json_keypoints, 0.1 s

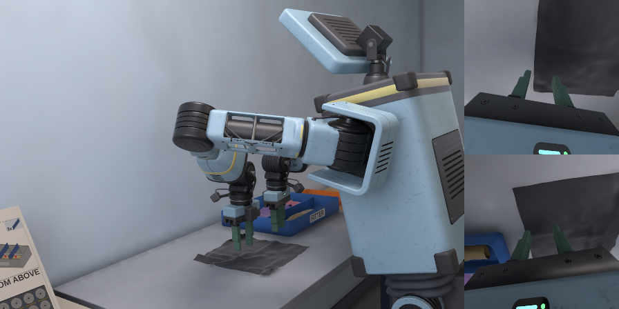R 387 -39 77, 0 0 -100, -16 99 0, 43. L 379 163 78, 0 -1 -100, -7 -100 1, 43. Base. Camera -451 1272 534, 60 -78 -14, -79 -60 -5
{"right": {"points": [386.7, -39.2, 196.9, 391.8, -70.1, 76.9, 381.7, -8.3, 76.9]}, "left": {"points": [378.6, 164.5, 197.7, 376.7, 131.6, 78.1, 381.2, 194.3, 77.3]}, "base": [0.0, 0.0, 0.000]}

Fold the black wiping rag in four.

{"right": {"points": [350.9, -39.4, 193.9, 353.0, -70.5, 73.9, 346.7, -8.2, 73.9]}, "left": {"points": [343.7, 167.3, 194.7, 342.0, 134.4, 75.2, 344.2, 197.2, 74.3]}, "base": [0.1, -0.1, 0.000]}
